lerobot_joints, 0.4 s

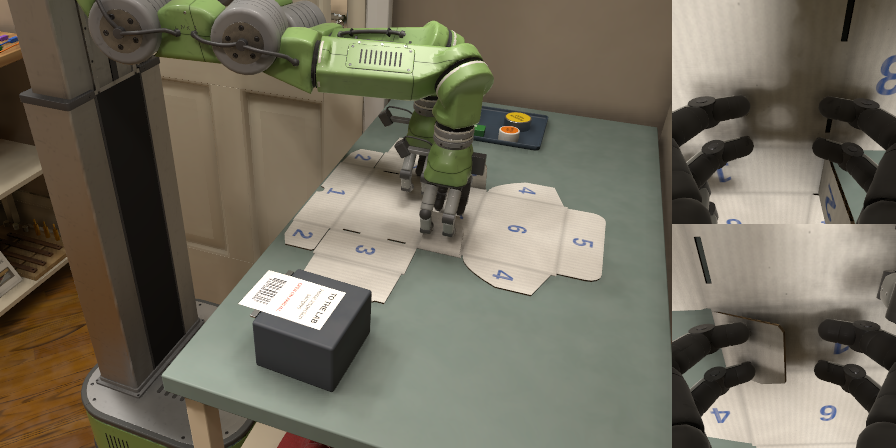R joints -15 25 49 13 34 -105 -42, 612 -54 20, 0 1 -100, 0 100 1, 49, tips 18 -32 130, 18 33 131, -18 32 131, -18 -32 131. L joints -16 7 44 50 44 -126 -30, 545 66 13, 0 0 -100, 0 100 0, 49, tips 18 33 132, 18 -32 131, -18 -32 131, -18 32 131. Torso joints 750. Base. Camera 776 -931 597, -31 77 -55, 93 38 0
{"right_j1.pos": -15.0, "right_j2.pos": 25.2, "right_j3.pos": 49.2, "right_j4.pos": 13.0, "right_j5.pos": 33.6, "right_j6.pos": -105.2, "right_j7.pos": -42.0, "right_grip.pos": 39, "right_thumb_x.pos": 17.8, "right_thumb_y.pos": -32.0, "right_thumb_z.pos": 130.4, "right_index_x.pos": 18.4, "right_index_y.pos": 32.6, "right_index_z.pos": 130.9, "right_middle_x.pos": -18.4, "right_middle_y.pos": 32.2, "right_middle_z.pos": 130.7, "right_ring_x.pos": -18.4, "right_ring_y.pos": -32.0, "right_ring_z.pos": 130.6, "left_j1.pos": -16.0, "left_j2.pos": 7.0, "left_j3.pos": 44.0, "left_j4.pos": 50.3, "left_j5.pos": 44.4, "left_j6.pos": -126.3, "left_j7.pos": -29.5, "left_grip.pos": 39, "left_thumb_x.pos": 18.5, "left_thumb_y.pos": 32.5, "left_thumb_z.pos": 132.2, "left_index_x.pos": 18.4, "left_index_y.pos": -32.3, "left_index_z.pos": 130.6, "left_middle_x.pos": -18.4, "left_middle_y.pos": -32.4, "left_middle_z.pos": 130.8, "left_ring_x.pos": -18.4, "left_ring_y.pos": 31.7, "left_ring_z.pos": 130.7, "t1.pos": 750.0, "forward.pos": 0.0, "left.pos": 0.0, "turn_left.pos": 0.0}

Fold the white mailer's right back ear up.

{"right_j1.pos": -15.0, "right_j2.pos": 25.0, "right_j3.pos": 49.2, "right_j4.pos": 13.2, "right_j5.pos": 33.6, "right_j6.pos": -105.0, "right_j7.pos": -42.1, "right_grip.pos": 38, "right_thumb_x.pos": 17.8, "right_thumb_y.pos": -32.0, "right_thumb_z.pos": 130.5, "right_index_x.pos": 18.4, "right_index_y.pos": 32.3, "right_index_z.pos": 130.8, "right_middle_x.pos": -18.4, "right_middle_y.pos": 32.2, "right_middle_z.pos": 130.6, "right_ring_x.pos": -18.4, "right_ring_y.pos": -31.5, "right_ring_z.pos": 130.9, "left_j1.pos": -16.0, "left_j2.pos": 7.1, "left_j3.pos": 44.0, "left_j4.pos": 50.2, "left_j5.pos": 44.4, "left_j6.pos": -126.3, "left_j7.pos": -29.5, "left_grip.pos": 38, "left_thumb_x.pos": 18.7, "left_thumb_y.pos": 32.8, "left_thumb_z.pos": 131.5, "left_index_x.pos": 18.4, "left_index_y.pos": -31.9, "left_index_z.pos": 130.5, "left_middle_x.pos": -18.4, "left_middle_y.pos": -32.5, "left_middle_z.pos": 131.3, "left_ring_x.pos": -18.4, "left_ring_y.pos": 31.9, "left_ring_z.pos": 130.5, "t1.pos": 750.0, "forward.pos": 0.0, "left.pos": 0.0, "turn_left.pos": 0.0}
